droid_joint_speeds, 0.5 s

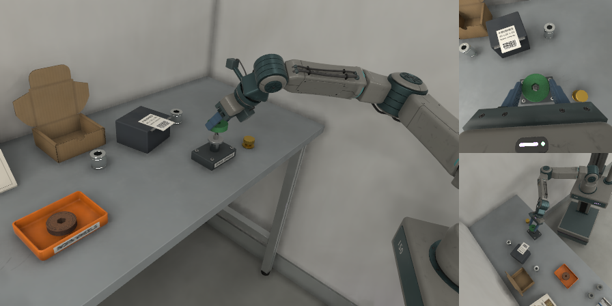R joints 72 85 96 99 -113 74 -123, 659 -270 121, 54 -24 -81, -43 -90 -1, 57. Torso joints 526. Camera 485 561 575, 13 -83 -54, -97 -23 12

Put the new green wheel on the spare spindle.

[0.01, 0.02, -0.04, 0.01, -0.02, -0.04, 0.00, 0.58, 0.000]
